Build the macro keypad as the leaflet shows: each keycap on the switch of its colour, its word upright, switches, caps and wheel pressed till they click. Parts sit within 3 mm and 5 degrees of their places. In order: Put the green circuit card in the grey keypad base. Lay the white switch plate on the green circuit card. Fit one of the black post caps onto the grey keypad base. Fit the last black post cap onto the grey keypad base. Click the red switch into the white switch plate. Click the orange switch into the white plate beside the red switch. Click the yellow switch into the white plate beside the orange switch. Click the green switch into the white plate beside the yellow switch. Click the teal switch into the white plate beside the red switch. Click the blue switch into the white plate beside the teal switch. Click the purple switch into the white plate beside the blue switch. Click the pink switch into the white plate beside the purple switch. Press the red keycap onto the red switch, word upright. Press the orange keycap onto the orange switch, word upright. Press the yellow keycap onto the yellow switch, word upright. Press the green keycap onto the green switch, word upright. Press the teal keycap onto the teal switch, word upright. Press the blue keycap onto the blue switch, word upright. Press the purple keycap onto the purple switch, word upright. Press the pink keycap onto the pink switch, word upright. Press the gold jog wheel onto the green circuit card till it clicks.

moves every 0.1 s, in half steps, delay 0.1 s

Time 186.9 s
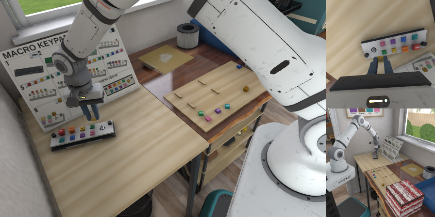C544 R429630371501600500402501481017e497513343

R451508480499484502500
R470510488
R483512493
hold
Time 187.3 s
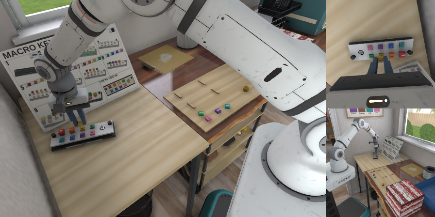C544 R422632368500600500404500474017e493518342

hold
hold
R500500500
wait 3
R503506499
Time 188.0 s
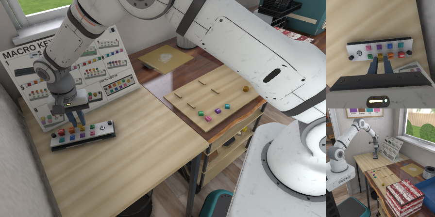C544 R421633368500600500403500474017e492519342

R504512497500498500500
R502512496
R501510498
R500508500
